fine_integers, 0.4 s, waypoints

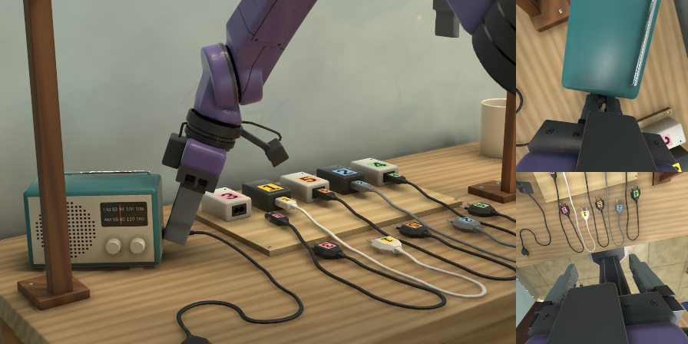R 360 10 291, 0 0 -100, 0 -100 0, 94. L 585 289 35, 18 29 -94, 85 -53 0, 17. Camera -326 769 393, 80 -53 -27, -55 -83 -1
35967,957,29147,-31416,21,-1,9400,58515,28941,3491,-25672,-14255,-4576,1672

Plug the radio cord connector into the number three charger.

35920,946,29168,-31412,21,-12,9400,56775,25990,4445,-26030,-13754,-4634,0
